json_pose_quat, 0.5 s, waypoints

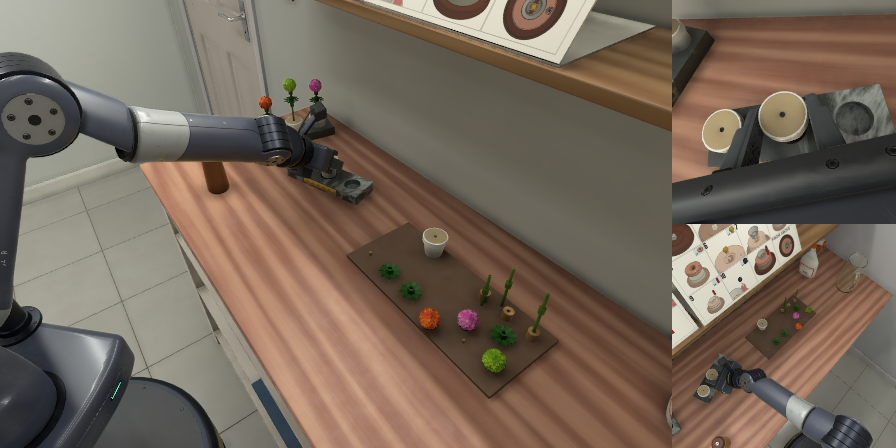R 463 567 56, 27 72 -64, 94 -34 0, 43. Base. Camera 653 -194 568, -17 73 -66, 98 19 -4
{"arm": {"position": [0.463, 0.567, 0.056], "rotation": [0.244, -0.741, -0.518, -0.350], "gripper": 0.043}, "base": [0.000, 0.000, 0.000]}

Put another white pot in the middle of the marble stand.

{"arm": {"position": [0.464, 0.568, 0.043], "rotation": [0.248, -0.742, -0.516, -0.349], "gripper": 0.054}}
